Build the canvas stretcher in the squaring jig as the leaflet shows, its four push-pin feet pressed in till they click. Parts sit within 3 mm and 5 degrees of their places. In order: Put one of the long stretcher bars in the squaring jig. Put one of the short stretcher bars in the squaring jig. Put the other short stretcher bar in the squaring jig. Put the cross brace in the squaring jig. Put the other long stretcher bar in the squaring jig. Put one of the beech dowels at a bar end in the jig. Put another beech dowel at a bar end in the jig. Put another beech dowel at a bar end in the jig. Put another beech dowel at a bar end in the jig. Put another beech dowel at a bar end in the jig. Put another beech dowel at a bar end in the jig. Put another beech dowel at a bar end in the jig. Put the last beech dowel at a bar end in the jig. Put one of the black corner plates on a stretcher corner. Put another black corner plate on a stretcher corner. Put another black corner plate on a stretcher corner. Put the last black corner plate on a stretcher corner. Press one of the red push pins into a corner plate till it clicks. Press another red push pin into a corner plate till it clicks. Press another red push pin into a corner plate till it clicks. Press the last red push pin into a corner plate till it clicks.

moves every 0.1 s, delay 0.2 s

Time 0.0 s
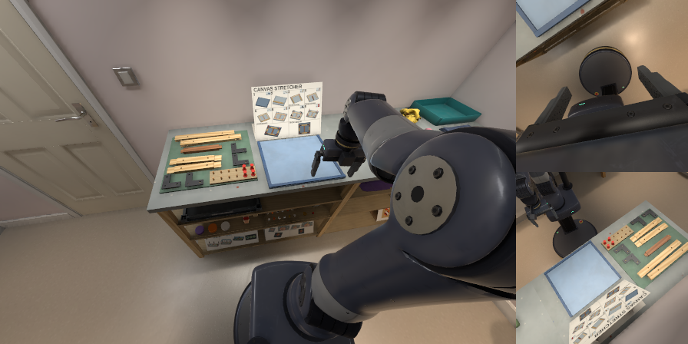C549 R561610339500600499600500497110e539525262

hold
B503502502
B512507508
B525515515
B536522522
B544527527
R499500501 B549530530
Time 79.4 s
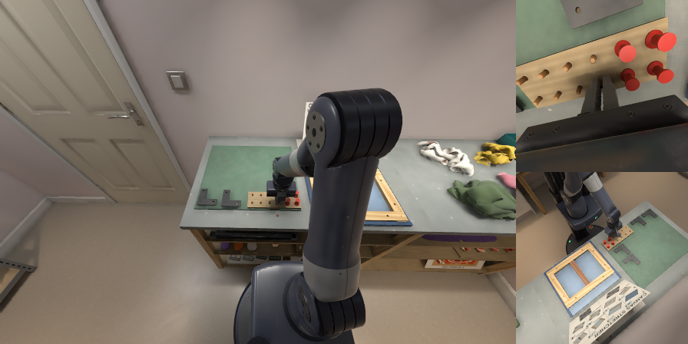C549 R523664345500600500600500498006e531535299

R524466496
R538473494
R548482493
R552491493
R554495493
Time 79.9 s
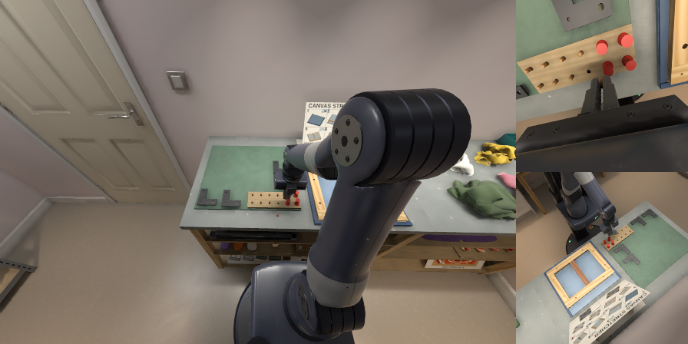C549 R532650344499600500600501498006e536530286

R554498492
R555500492
R554501493
R555500493
R555500492
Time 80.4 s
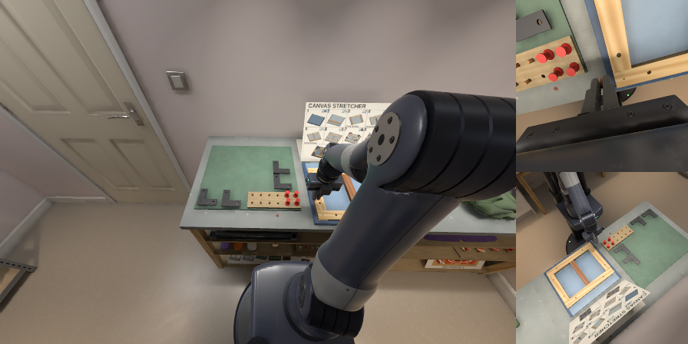C549 R560647339499600500600501498006e545529282

R555501492
R555501492
R554501493
R555501493
R555501492
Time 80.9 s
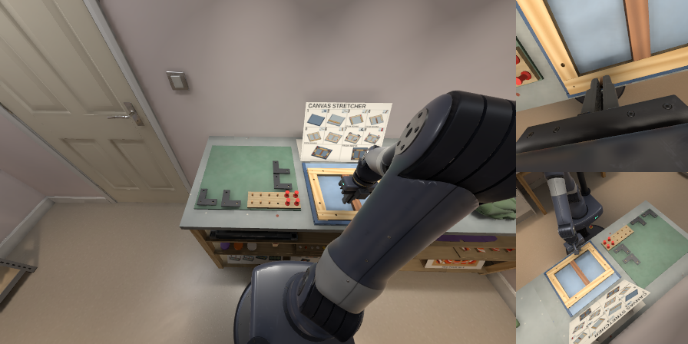C549 R589647335499600500600501498006e555531284

R553502492
R553505493
R552510493500500499500
R548514493
R533517495
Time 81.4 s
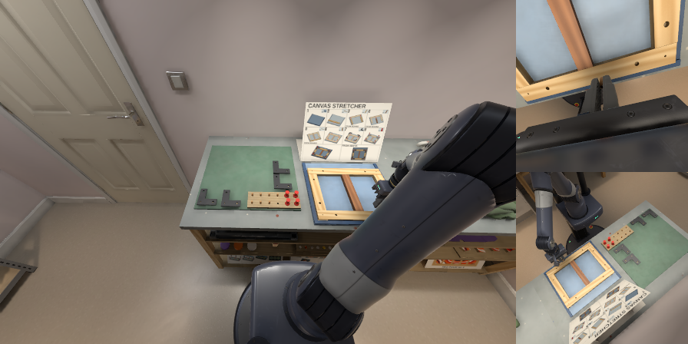C549 R618648331499600500600501498006e570536287

R519518497
R507512499
R501504500500500499500
R499500500
hold
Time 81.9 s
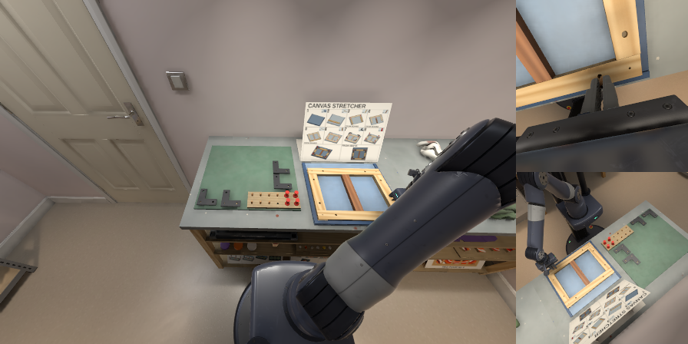C549 R634656329499600500600501498006e581543290

hold
hold
hold
R498499500
hold
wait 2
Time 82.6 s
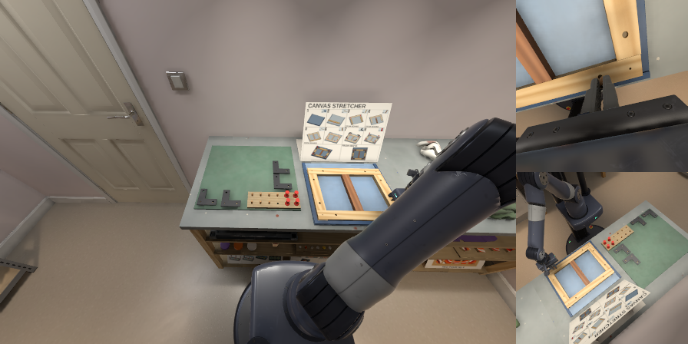C549 R633656329500600500600500498006e581543290

R498504498
R497508497
R498509498
R499508499
R499508499
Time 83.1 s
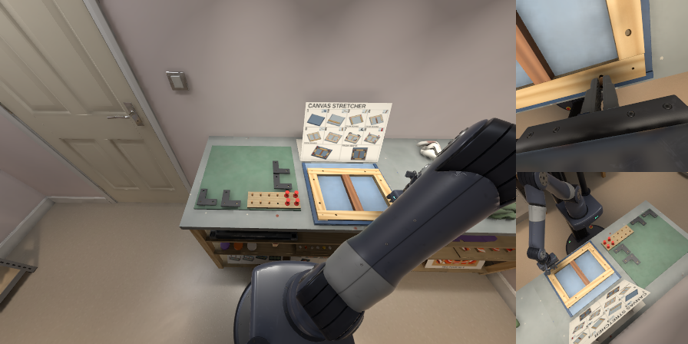C549 R633658328500600500600500498006e582544291

R499508499
R499506499
hold
hold
R500500500
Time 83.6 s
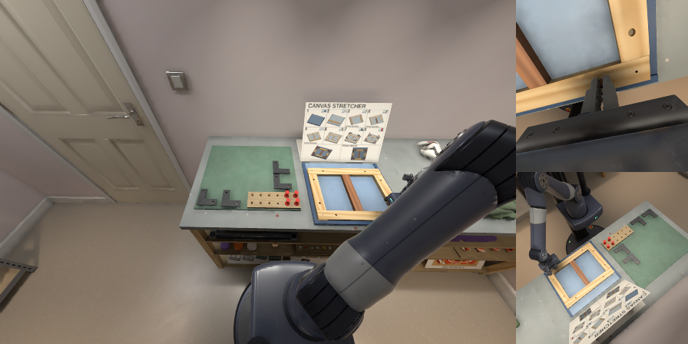C549 R633662328500600500600500498006e583545292

hold
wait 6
R500500500500500500510
R500500500500500500509
hold
R499499499
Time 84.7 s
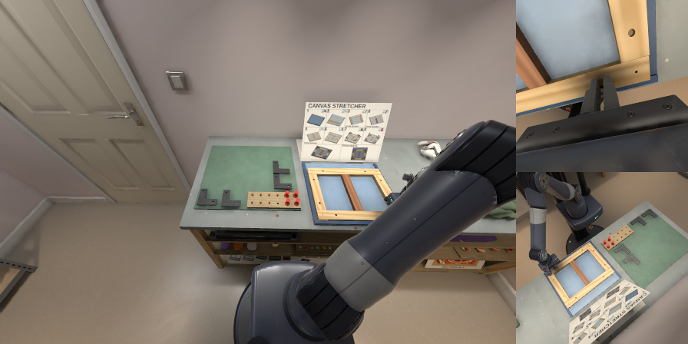C549 R633662328500600500600500498012e583545292

R499497499
R499489499
R496481500500500500503
R483476504
R468476507
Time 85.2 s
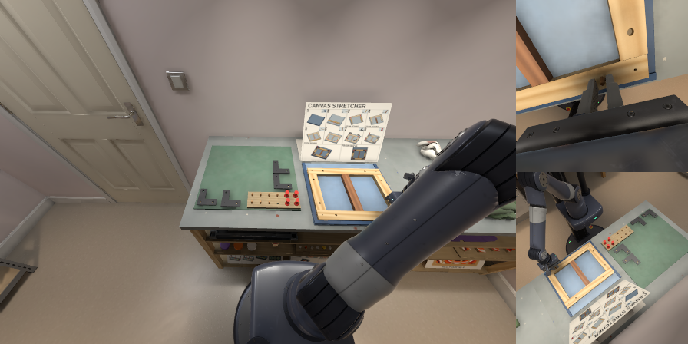C549 R632659328500600500600500498015e582544291

R456482510
R451490511
R449495512
R448498512
R448500511
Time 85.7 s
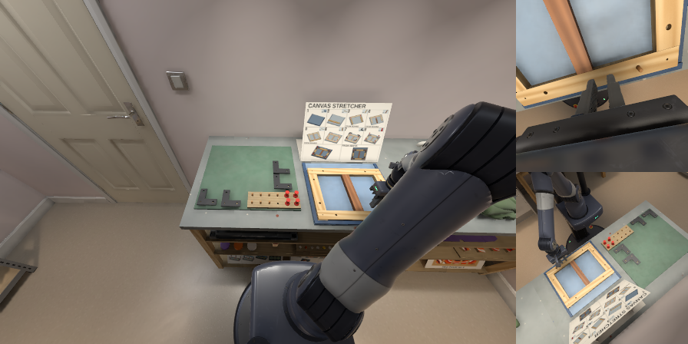C549 R613650333500600500600500498018e569536288

R449500511
R449500512
R448500512
R449500512
R449500511
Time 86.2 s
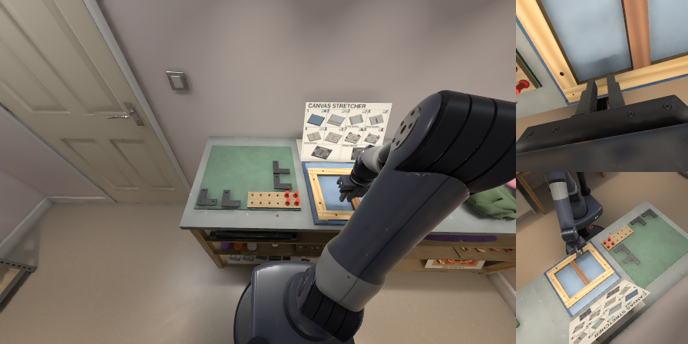C549 R585650340501600500600499498018e556532288

R449500512
R448500512
R449500512
R449501512
R449502512
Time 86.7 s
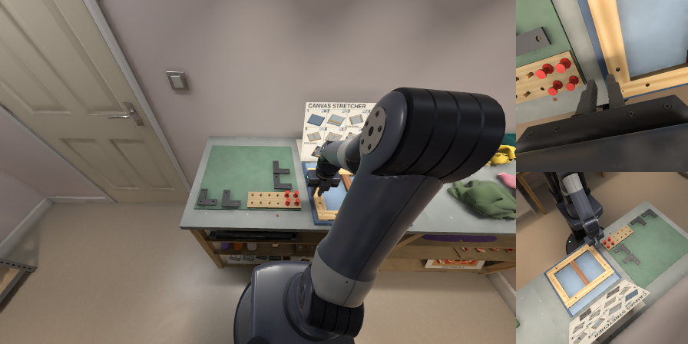C549 R557650346501600500600499498018e545531288

R450504512
R450508512
R454512511
R469515507
R482515505
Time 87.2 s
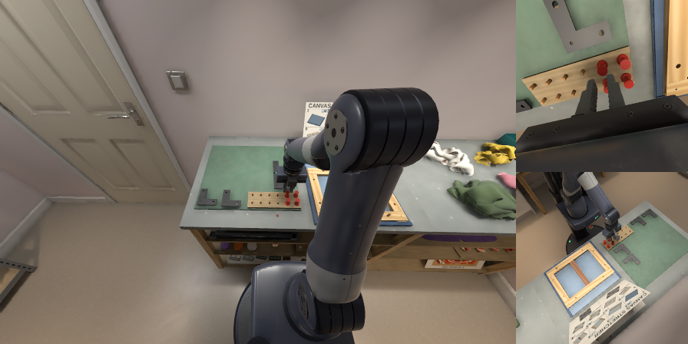C549 R530653353501600500600499498018e536533294

R493509502
hold
R501500499
hold
R501501500
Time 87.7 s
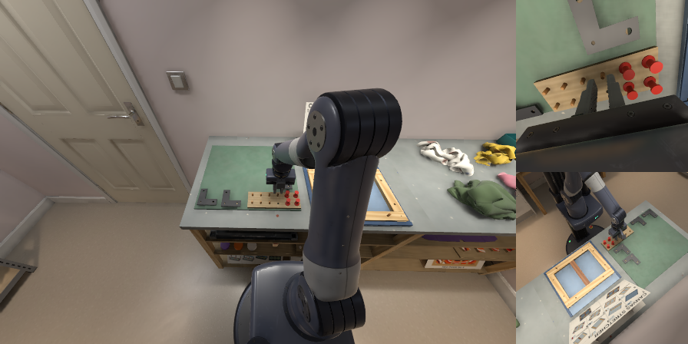C549 R523658355501600500600499498018e531536300

R501507500
R501512500
R501514499
R501512499
R501508500
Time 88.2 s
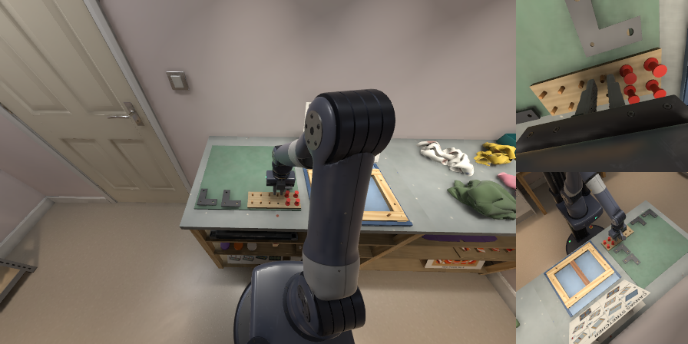C549 R523661355500600500600500498018e531537302

hold
R501501499
R501500499500500501481
hold
R500499500
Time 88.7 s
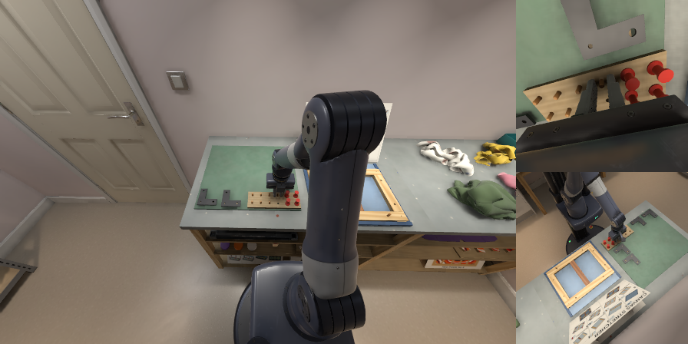C549 R523665355500600500600500498018e531539304

hold
hold
R501493499
R501482499
R508472499
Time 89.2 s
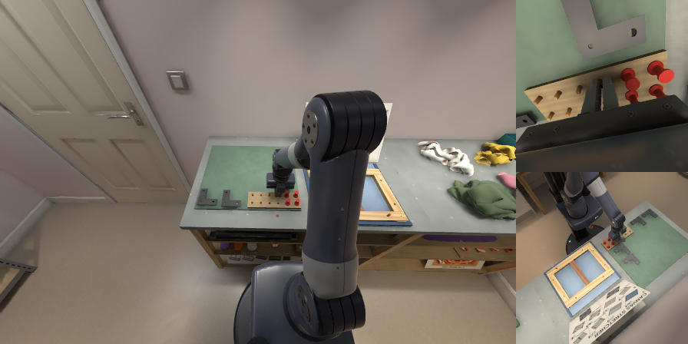C549 R523664355500600500600500498006e531539304

R519465498
R533469496
R545479495500500499500
R552488495
R554493494
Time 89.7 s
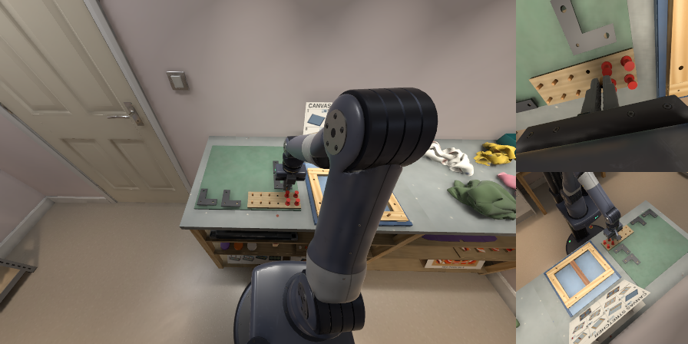C549 R533650354499600500600501498006e535533294

R554497494
R555500494
R554501495
R555501495
R555500495
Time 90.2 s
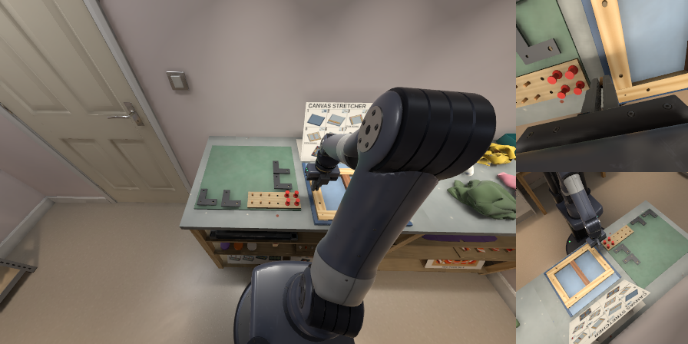C549 R562647351499600500600501498006e545532290

R554500495
R554501495
R555501495
R554500494
R553500494
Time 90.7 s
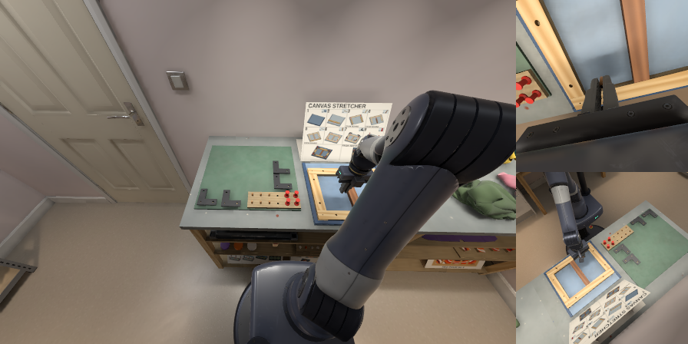C549 R594647348499600500600501498006e560535292

R555501495
R555501495
R554501495
R552503494
R552507494
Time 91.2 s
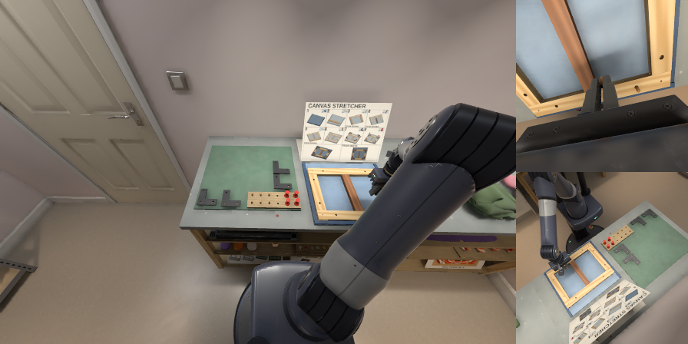C549 R623648345499600500600501498006e574542295

R551512495
R540516496
R525519497
R511514499
hold
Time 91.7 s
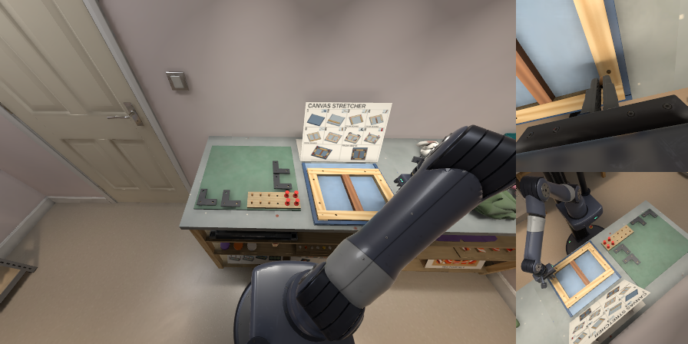C549 R645654342499600500600501498006e587551298

R499500499
hold
hold
R500501499
R500504498
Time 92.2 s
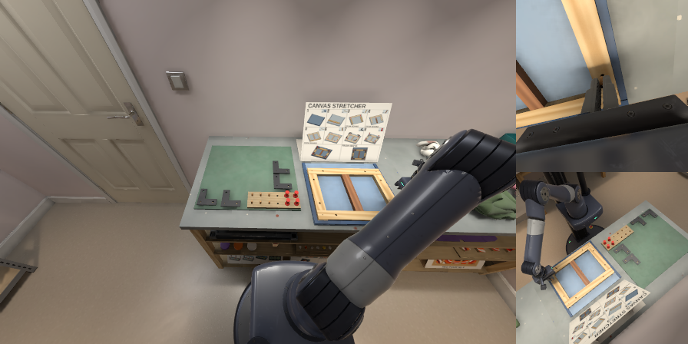C549 R647656342500600500600500498006e590553298

R500507498
R499508499
R499509499
R499509499
R500506499
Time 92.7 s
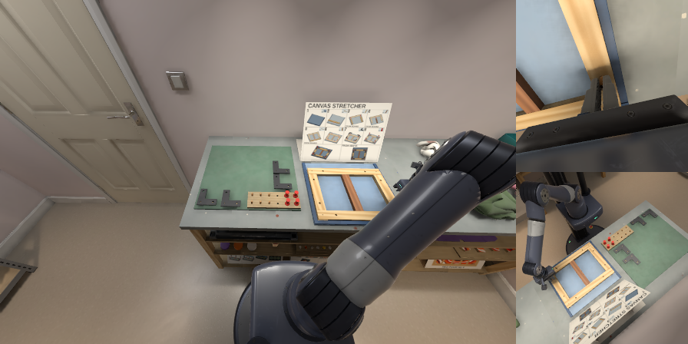C549 R647660341500600500600500498006e591554299

hold
hold
R499501500500500500510
R499501500500500500509
hold
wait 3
